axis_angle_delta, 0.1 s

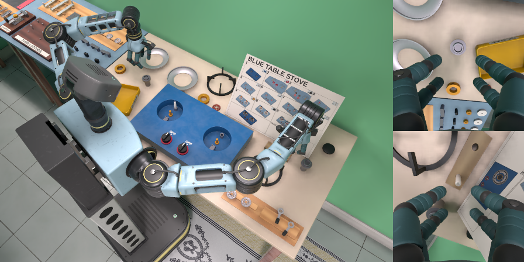R 574 -418 92, 0 0 -100, 76 65 0, 32, tips 19 -24 131, 19 25 131, -19 25 131, -19 -24 131. L 402 308 166, -1 0 -100, -95 -31 1, 45, tips 19 31 131, 19 -30 131, -19 -30 131, -19 30 131. Base. Camera -67 -586 1120, 34 40 -85, 72 -69 -3

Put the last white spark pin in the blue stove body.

right position: -0.1 0.0 -2.3; rotation: -0.05 -0.07 -1.00 0.2; gripper: 2.4; thumb: 0.0 0.5 0.0; index: 0.0 -0.5 0.0; middle: 0.0 -0.4 0.0; ring: 0.0 0.4 0.0
left position: 0.0 0.0 0.0; gripper: 4.5; index: 0.0 -0.1 0.0; middle: 0.0 0.0 0.0; ring: 0.0 -0.1 0.0
